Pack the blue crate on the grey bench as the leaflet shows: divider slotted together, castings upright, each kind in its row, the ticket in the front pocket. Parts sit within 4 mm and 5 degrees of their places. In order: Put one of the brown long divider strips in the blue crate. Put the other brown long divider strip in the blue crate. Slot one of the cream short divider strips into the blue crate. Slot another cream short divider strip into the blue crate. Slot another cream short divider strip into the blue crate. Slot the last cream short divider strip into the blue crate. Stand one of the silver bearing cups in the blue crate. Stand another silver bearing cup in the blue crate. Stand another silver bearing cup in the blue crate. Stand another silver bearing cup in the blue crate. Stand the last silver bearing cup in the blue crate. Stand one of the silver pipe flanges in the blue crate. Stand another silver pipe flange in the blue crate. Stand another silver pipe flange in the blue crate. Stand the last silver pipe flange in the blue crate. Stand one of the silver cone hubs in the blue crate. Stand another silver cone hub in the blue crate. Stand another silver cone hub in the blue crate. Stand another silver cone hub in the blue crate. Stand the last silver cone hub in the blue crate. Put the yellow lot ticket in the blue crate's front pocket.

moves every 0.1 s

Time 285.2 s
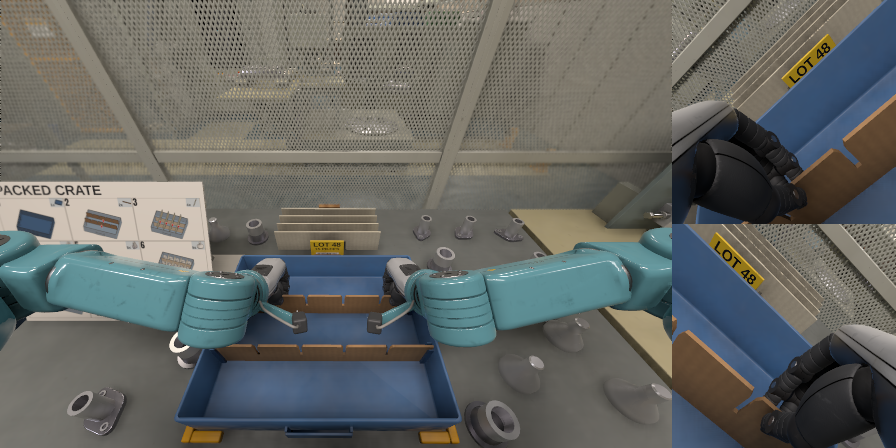C542 R532606311500600509499491600000t515539624i524553625m506553625e606556288 L474606311500600508501508400000t515459624i524446625m506445625e401557288 E500541

R500500500t500504499i499498499m500498499 L500500500t500495499i499503499m500502499
Rt500499500i500501500m500501500 Lt500501500i500499500m500499500
Rt500499500i500501500 Lt500501500i500499500
Rt500498500i500502500m500502500 Lt500502500i500498500m500498500
Rt500498500i500502500m500502500 Lt500502500i500498500m500498500
Rt500494500i500507500m500507500 Lt500506500i500494500m500494500
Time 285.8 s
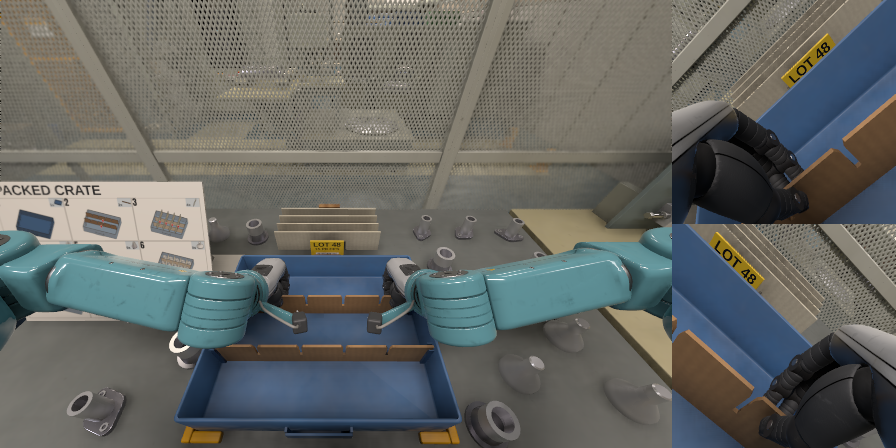C542 R532606311500600508499492600005t515536624i524556625m506556625e606555287 L474606310500600508501508400005t515462625i524443625m507442625e401557288 E500541

R500498500 L500497500t500507500
R500485500m500505500 L500485500
R501471500 L500472501
R508463502 L502464507
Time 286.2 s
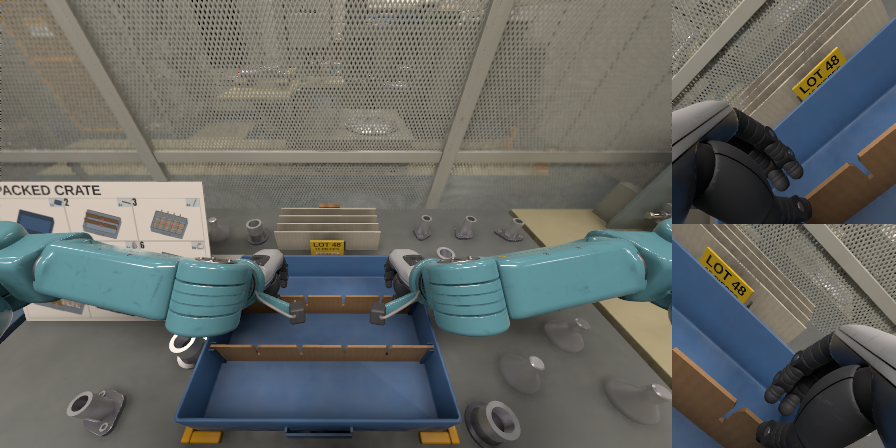C542 R533597311500600508499492600016t515531624i524562625m506562625e606552288 L474598311500600508501508400016t515469625i524438625m507438625e401554288 E500541

R517462504499500500500 L505464516e505476506
R535472508497500500500 L511475533e509481508
R550484511496500500500 L516488548e515491510
R556492512496501500500 L518496556499500500500e520497512
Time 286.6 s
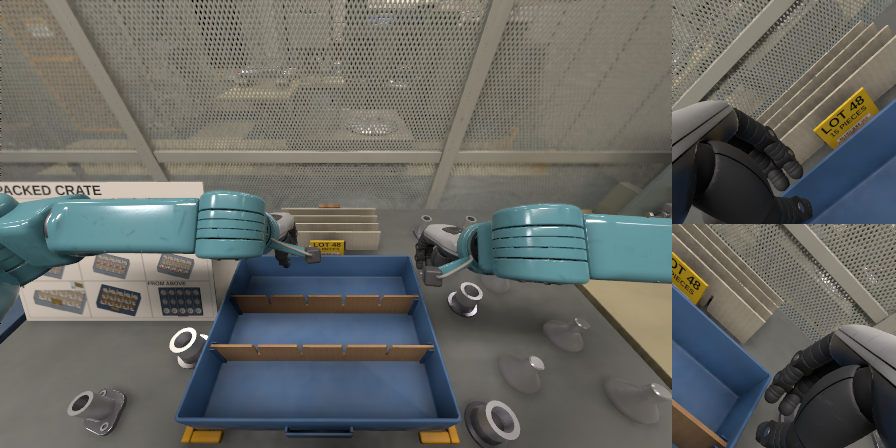C542 R549587314500600504499496600016t515531624i524562625m506562625e619544277 L479589327500600507501507400016t515469625i524438625m507437625e405547292 E500541

R554493512496501500500 L519499559e524498513
R546494510497501500500 L518500560e527499513
R536496507498500500500 L518500560500501500500e530499512
R520498504499500500500 L518500560e534499512
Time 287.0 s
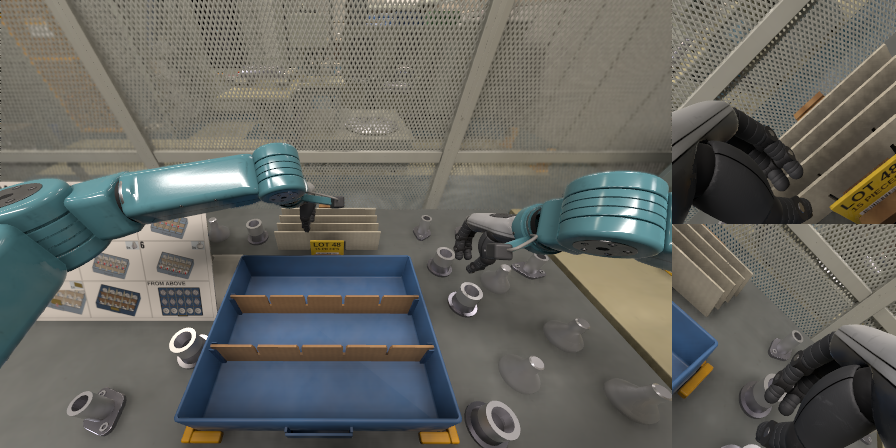C542 R567585318500600500500500600016t515531624i524562625m506562625e631543259 L487588352500600505500505400017t515469625i524438625m507437625e416546298 E500541

R507500502 L518501560e539499512
L518502559501500500500e544499510
L518501556
L516505547501500500500
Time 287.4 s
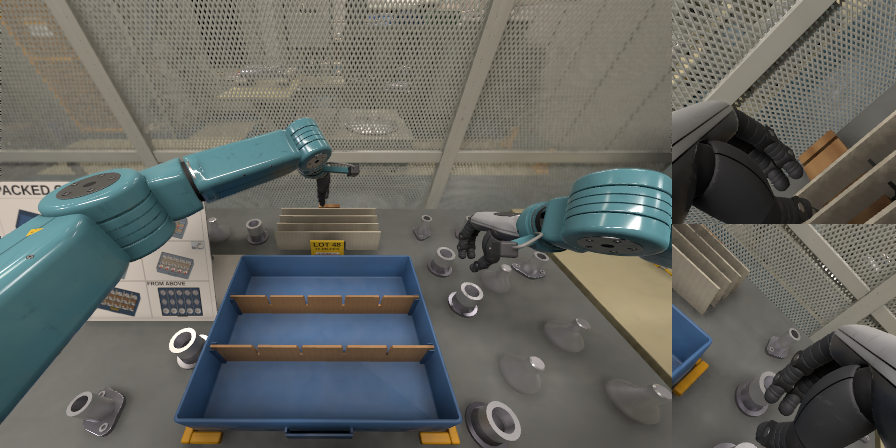C542 R568585318500600500500500600016t515531624i524562625m506562625e632542257 L494588374500600504500504400017t515469625i524438625m507437625e436545302 E500541

L512513537
L506520522
L502522508
L500516501501500500500
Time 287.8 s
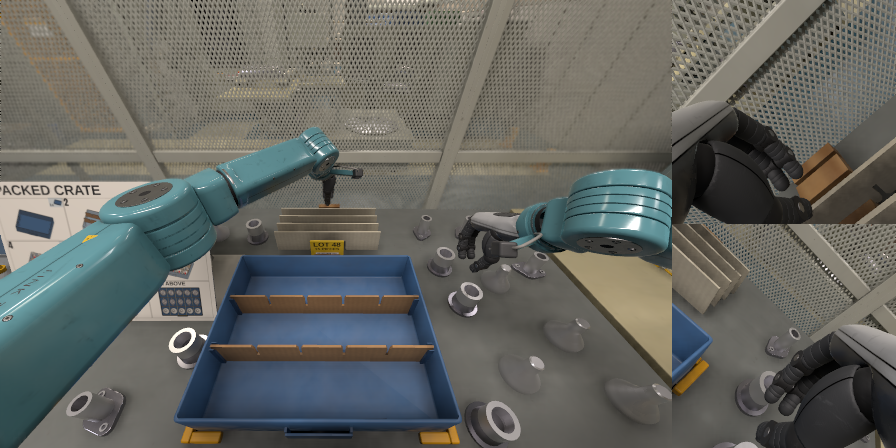C542 R568585318500600500500500600016t515531624i524562625m506562625e632542257 L497596384500600505500505400017t515469625i524438625m507437625e449548302 E500541

L500507500
hold
R500500500
hold
hold
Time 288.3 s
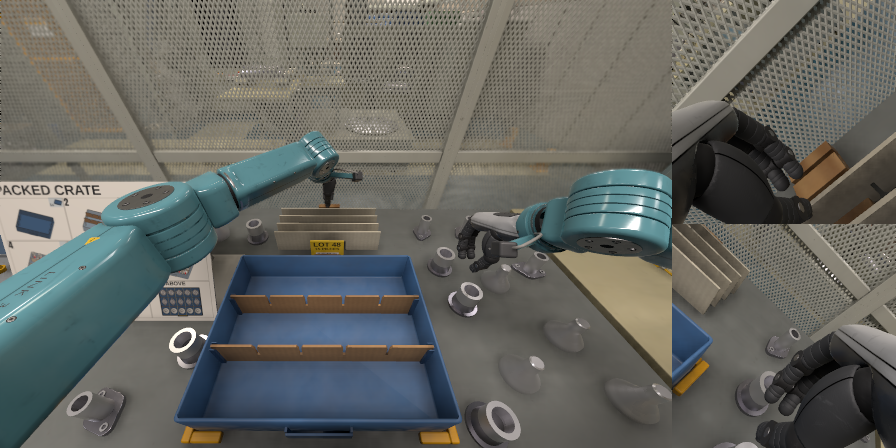C542 R568585318500600500500500600016t515531624i524562625m506562625e632542257 L497597384500600505500505400017t515469625i524438625m507437625e449549302 E500541

L500511500
L501520500
L501522500
L500516500
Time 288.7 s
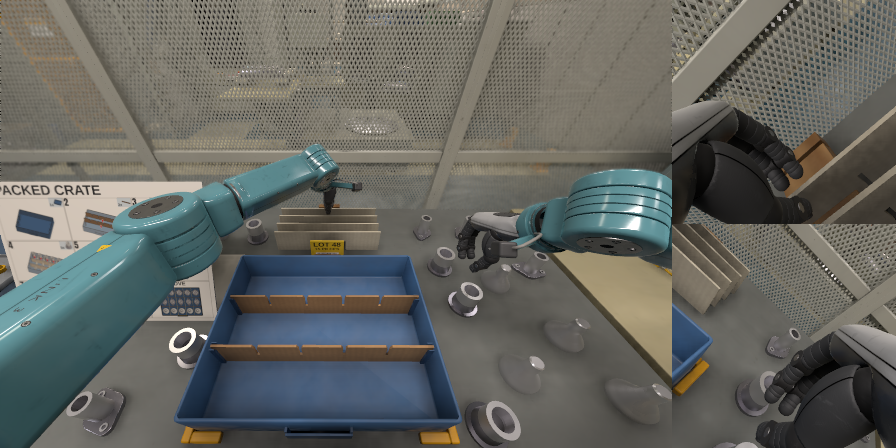C542 R568585318500600500500500600016t515531624i524562625m506562625e632542257 L497604384500600505500505400017t515469625i524438625m507437625e450552301 E500541

L500509500
hold
L500501500
hold
Lt500496500i500503500m500503500
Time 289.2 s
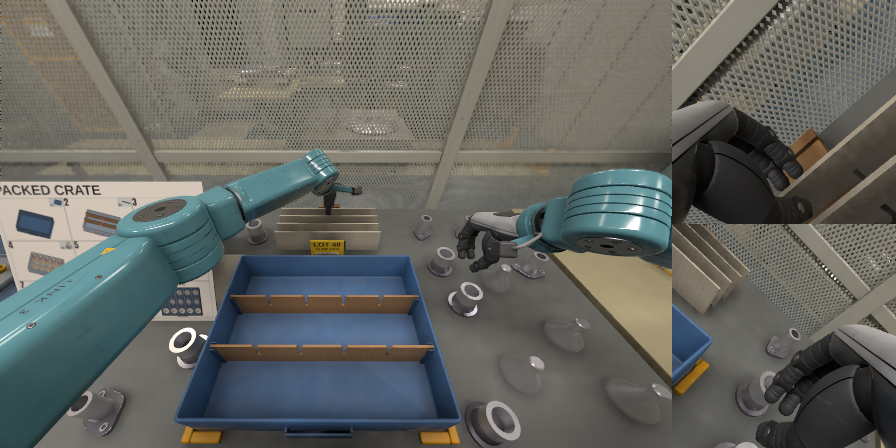C542 R568585318500600500500500600016t515531624i524562625m506562625e632542257 L497606384500600505500505400017t515469625i524438625m507437625e450554301 E500541

Lt500494500i500505500m500505500
Lt500494500i500505500
Lt500494500i500505500m500505500
Lt500495500i500505500m500505500
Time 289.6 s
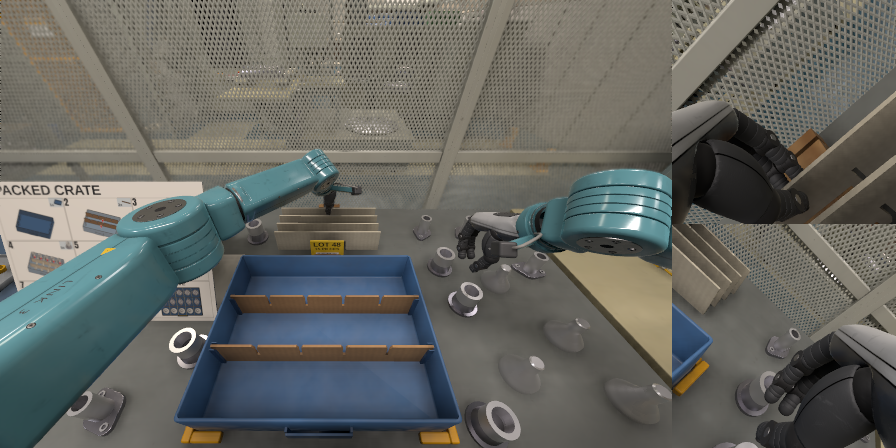C542 R568585318500600500500500600016t515531624i524562625m506562625e632542257 L497606384500600505500505400003t515462625i524444626m507443625e450554301 E500541

Lt500495500i500506500m500505500
Lt500497499i500503500m500501500
L500500500500501500500t501489496i499504498m499503498
Lt502481492i498507496m499506496
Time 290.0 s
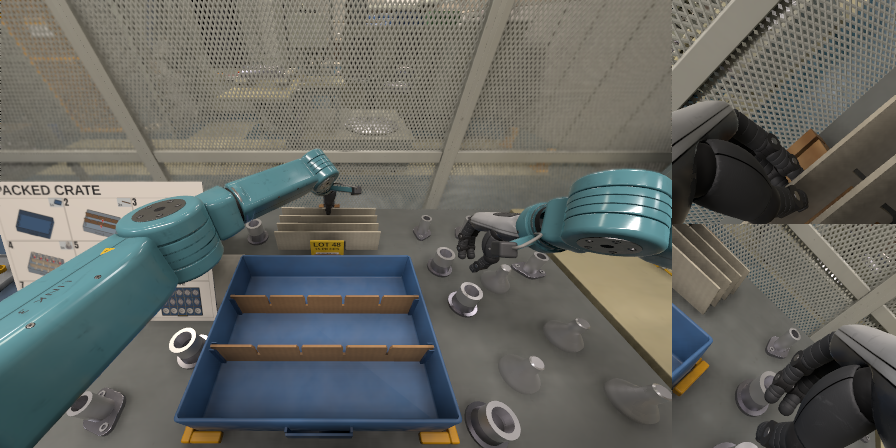C542 R568585318500600500500500600016t515531624i524562625m506562625e632542257 L497606384500600505500505400000t515461625i525446626m506445626e450553301 E500541

Lt503477490i497509495m499509494
L500497500t502479491i497510496
L500484500i497511496m499510495
L500469500
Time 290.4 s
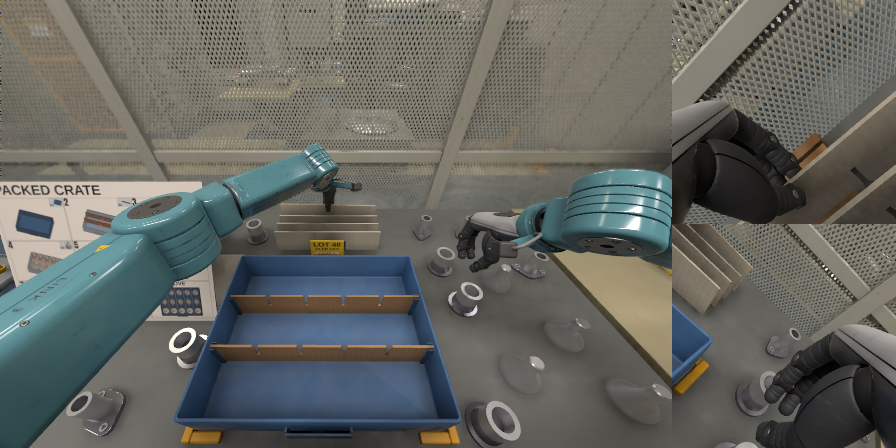C542 R568585318500600500500500600016t515531624i524562625m506562625e632542257 L497603384500600505499505400000t515458624i524445626m506445625e450552301 E500541

L500455499e494475502
L499450495500502500500e489472502
L494457483500509500500e468480501
L489470470500516500500e450490499
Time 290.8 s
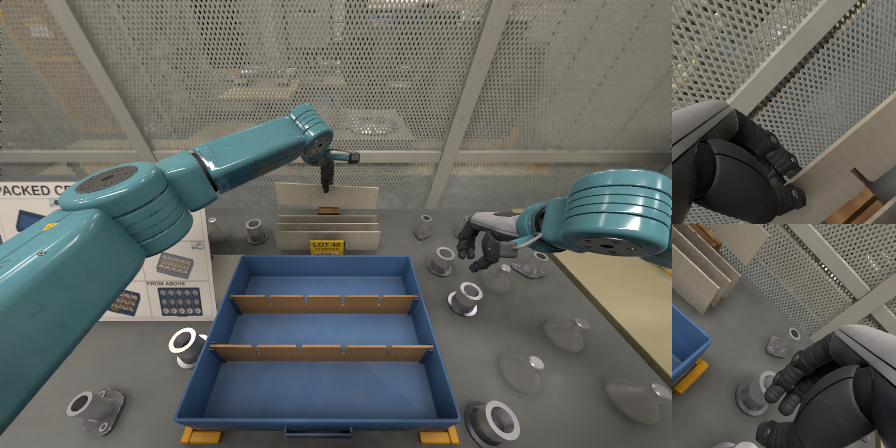C542 R568585318500600500500500600016t515531624i524562625m506562625e632542257 L496582379500600506490506401000t515459624i524445626m505445625e442543302 E500541

L483485456499524500500e436499493
L480496445499529500500e432506486
L478501440499531500500e435509480
L479501439499532500500e442508476
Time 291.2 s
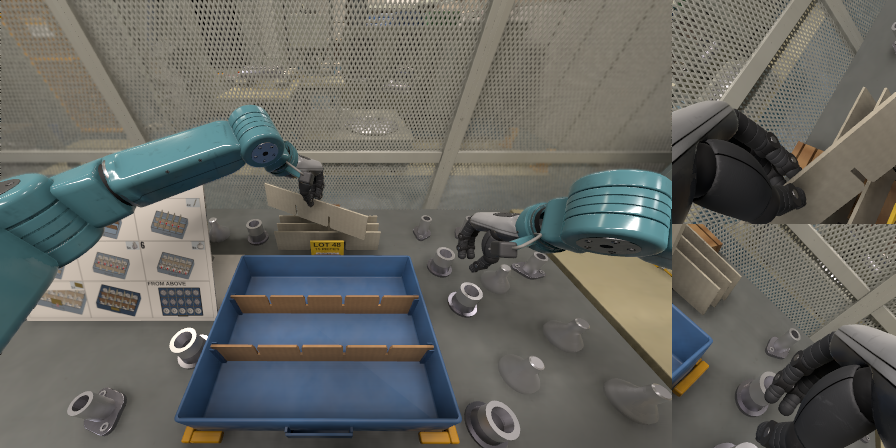C542 R568585318500600500500500600016t515531624i524562625m506562625e632542257 L487580356502600506450506413000t515459624i524445626m505445625e415544297 E500541

L479502439498533500500e449507474
L479501440498533500500e455506472
L479501440498532500500e460505471
L480500440499532500500
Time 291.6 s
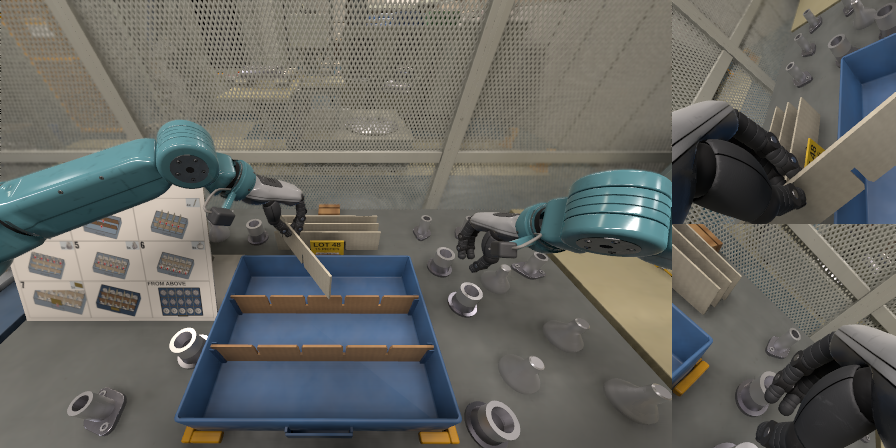C542 R568585318500600500500500600016t515531624i524562625m506562625e632542257 L478580330504600504416506446000t515459624i524445626m505445625e395546285 E500541

L480501440499532500500
L480501441499532500500
L481501446498530500500
L483501453498526500500
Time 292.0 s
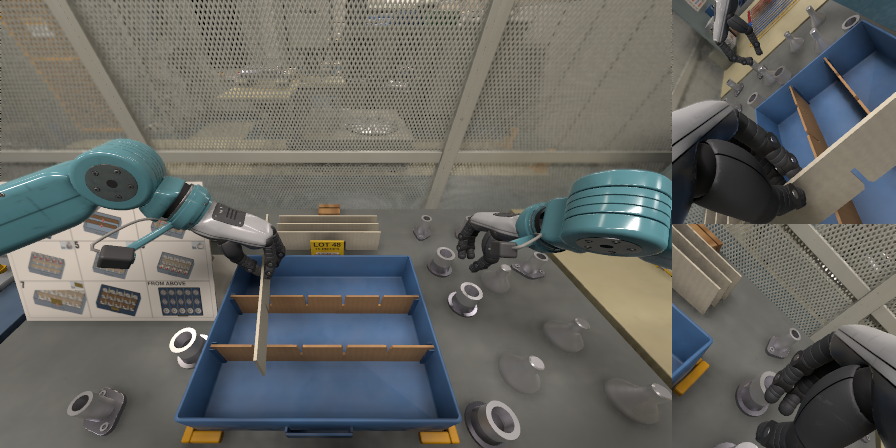C542 R568585318500600500500500600016t515531624i524562625m506562625e632542257 L470580306505600502401505487000t515459624i524445626m505445625e383548273 E500541

L489507468499518500500
L494512483499510500500
L498509493
hold
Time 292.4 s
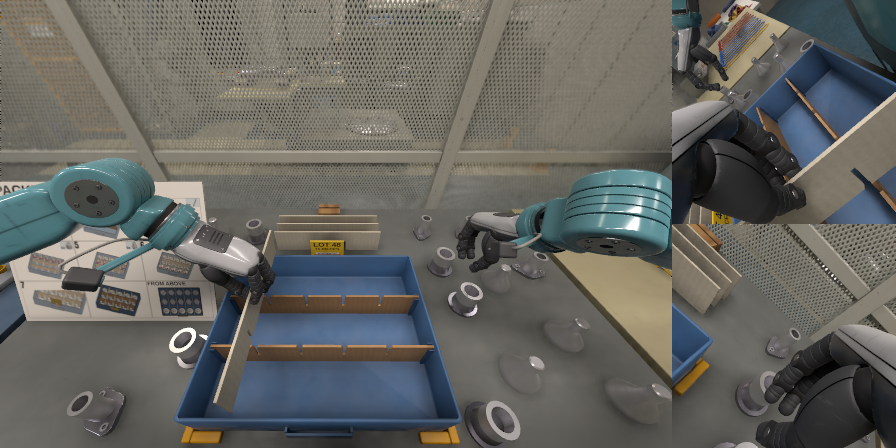C542 R568585318500600500500500600016t515531624i524562625m506562625e632542257 L468583299505600501400505501000t515459624i524445626m505445625e380550268 E500541

Lt502481492i497512495
hold
hold
L499500500501500497500
L498501499503500495500
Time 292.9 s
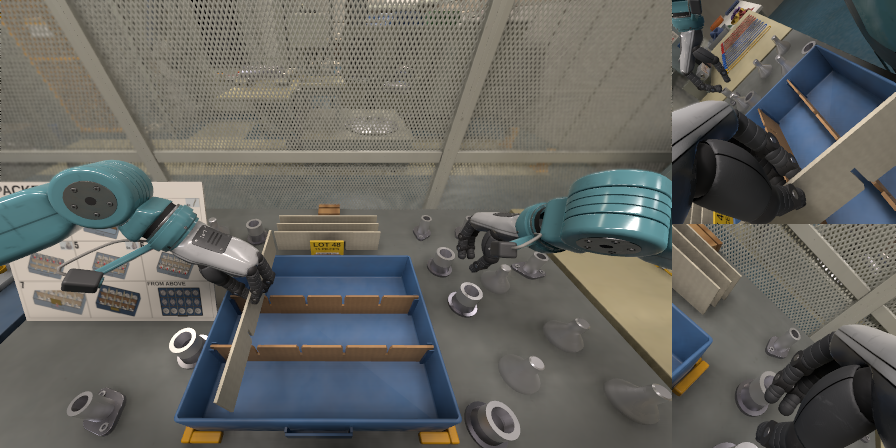C542 R568585318500600500500500600016t515531624i524562625m506562625e632542257 L467583299508600502400508501000t514459624i523445626m505445625e379550267 E500541

L498504498
L499506498501500498500
L500507498499500499500
L500507498498500500500
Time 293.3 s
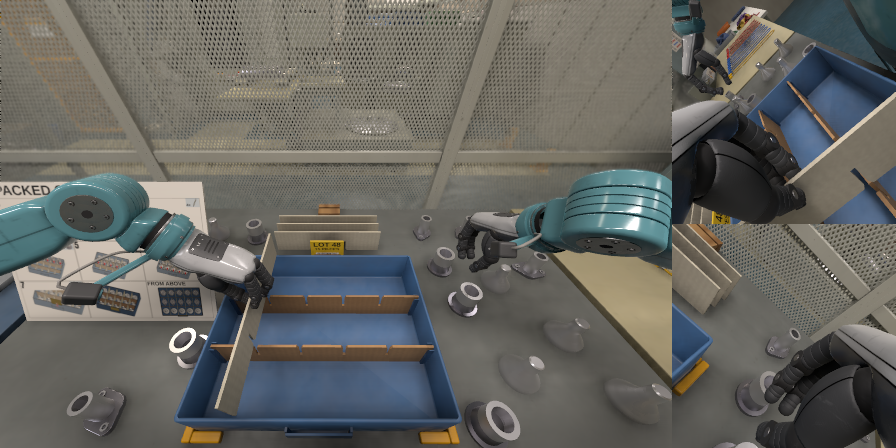C542 R568585318500600500500500600016t515531624i524562625m506562625e632542257 L467586298510599502401510501000t514459624i523445626m505445625e378551264 E500541

L500506500497500500500
L500507502496500500500
L500510503e501500502
L500513502
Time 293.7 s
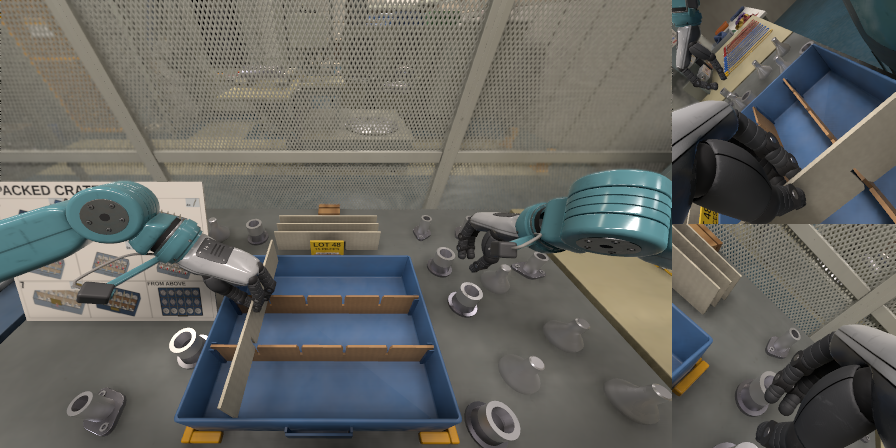C542 R568585318500600500500500600016t515531624i524562625m506562625e632542257 L467590298510599498401510500000t514459624i523445626m505445625e378552265 E500541

L500518501
L500523500
L500526500
L500526500
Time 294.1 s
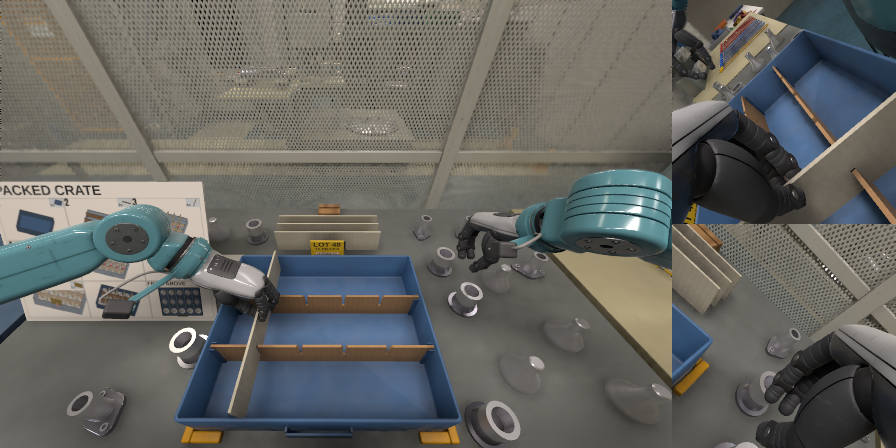C542 R568585318500600500500500600016t515531624i524562625m506562625e632542257 L467598299510599498401510500000t514459624i523445626m505445625e378555264 E500541

L500523500
L500519500
L500512500
hold
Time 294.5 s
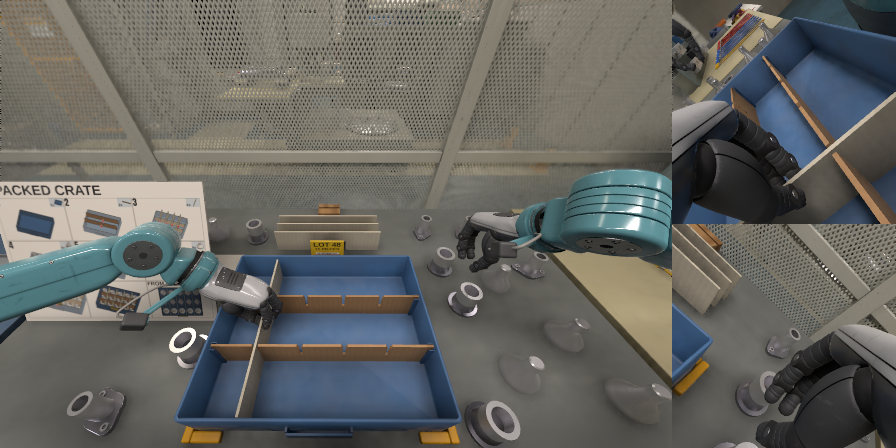C542 R568585318500600500500500600016t515531624i524562625m506562625e632542257 L467606299511599498401511500000t514459624i523446625m505445625e379558264 E500541

hold
hold
R489501509 L499501500t501490497i499506498m500505498
R476501519 Lt499500500i500501500m500501500
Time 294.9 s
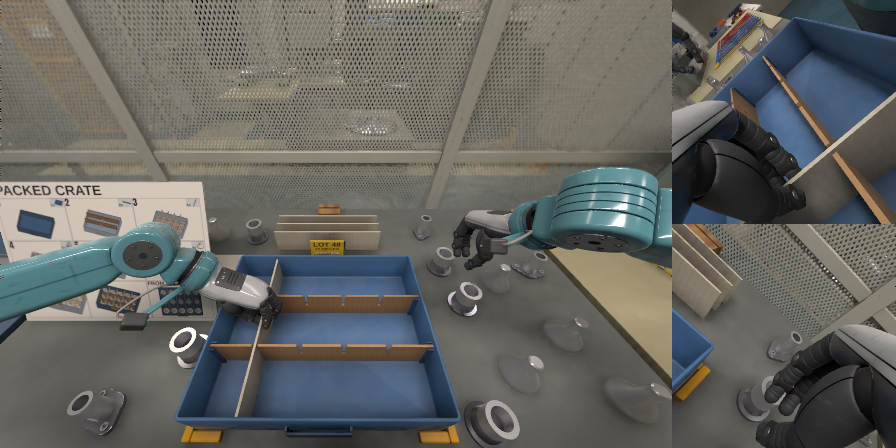C542 R566585320500600500500500600016t515531624i524562625m506562625e631543260 L467606299510599499401510500000t514459624i523445626m505445625e378558264 E500541

R466502528 Lt500501500i500499500m500499500
R460502533501500500500e467500546 Lt500501500i500498500m500498500
R456502536e461499546 L500500500t500501500i500498500m500497500
R454502538502500500500e457500543 L500500500t500502500i500497500m500497500
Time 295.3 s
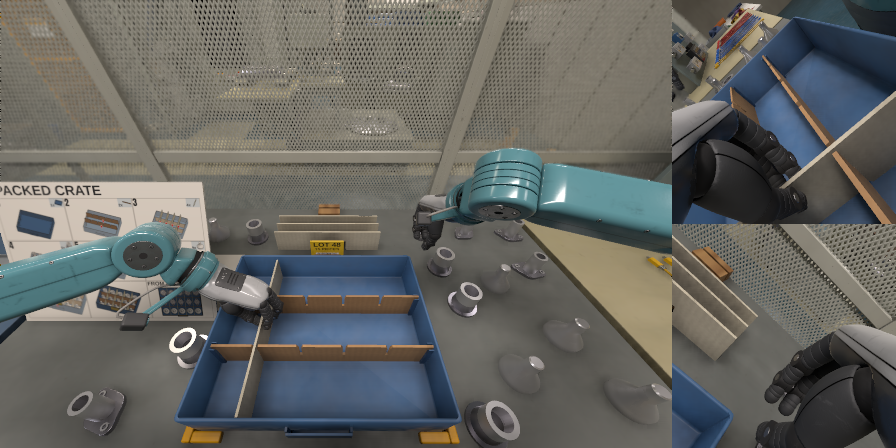C542 R547586335500600500500500600016t515531624i524562625m506562625e617543279 L467606299510599498401510500004t514461625i523443626m505442625e379558264 E500541

R453502538e456501538 Lt501508500i500494500m500494500
R453502538 L500497500t501507500m501496500
R453502538502500500500 L500486500i500497500
R453502538 L499474500
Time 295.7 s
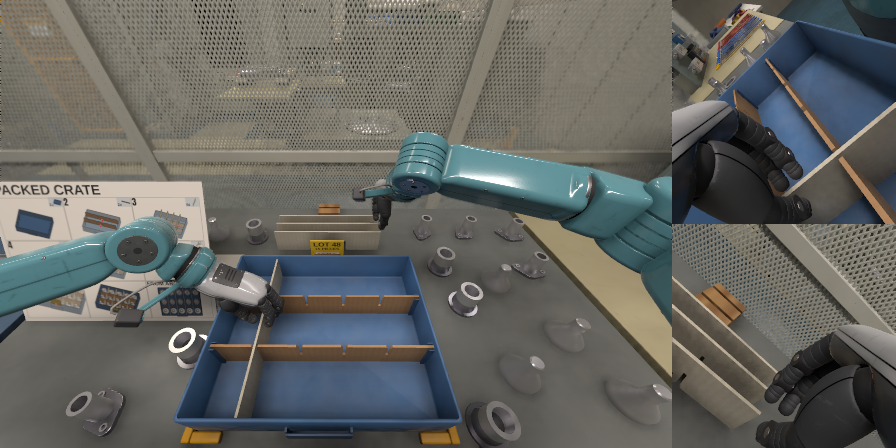C542 R529587349501600501500499600016t515531624i524562625m506562625e596543294 L467604299510599498401510500016t515468625i523438626m506438625e378557264 E500541

R454502538502500501500 L496465501
R454502539e446499515 L490462502500499501500
R454502539503500500500e442498511 L475469504500498503500
R455502537e439500506 L461479506500497504500
